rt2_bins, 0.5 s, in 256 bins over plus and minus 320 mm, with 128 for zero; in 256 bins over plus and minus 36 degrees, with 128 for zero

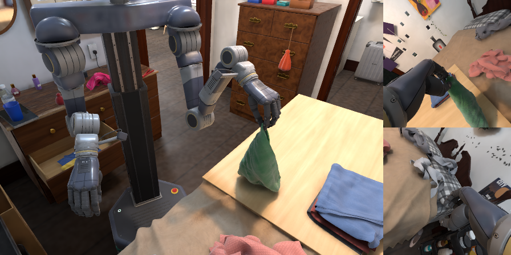R 434 -224 651, 24 -7 -97, 93 -26 25, 39, tips 15 20 124, 22 74 126, 4 74 125, -13 75 122, -28 77 109. L 476 299 802, 30 5 -95, -94 -17 -30, 0, tips 16 -44 122, 21 -58 126, 4 -57 124, -12 -53 122, -27 -55 109. Base. Camera 944 -159 1231, -74 34 -58, 42 91 0

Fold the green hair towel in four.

0 128 128 128 128 128 128 151 128 128 128 128 128 128 128 128 128 128 128 128 128 128 128 136 115 162 136 69 103 255 128 128 128 128 128 128 128 128 128 128 128 128 128 129 128 128 128 128
